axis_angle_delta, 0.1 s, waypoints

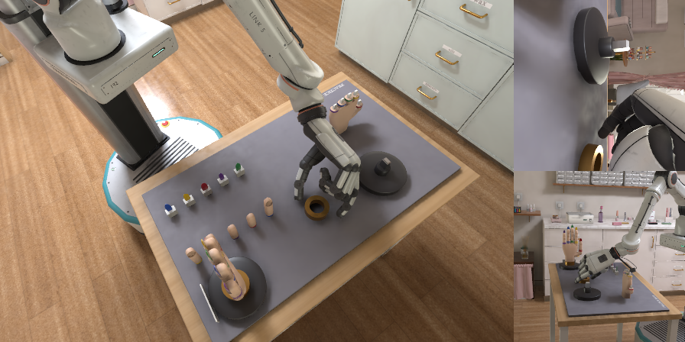R 787 33 752, 14 -70 -70, 98 20 -1, 55, tips 21 14 177, 21 119 178, 9 62 105, -14 57 94, -31 56 85. Base. Camera 885 -257 1373, -38 37 -85, 79 61 -8

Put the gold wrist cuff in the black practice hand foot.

position: -0.1 -0.8 -0.1; rotation: 0.08 0.88 -0.47 0.1; gripper: 4.8; thumb: 0.0 0.5 0.0; index: 0.0 -0.4 0.0; middle: 0.0 0.0 -0.1; ring: 0.0 0.0 -0.1; little: 0.1 0.0 -0.1
base: -0.1 0.0 0.0
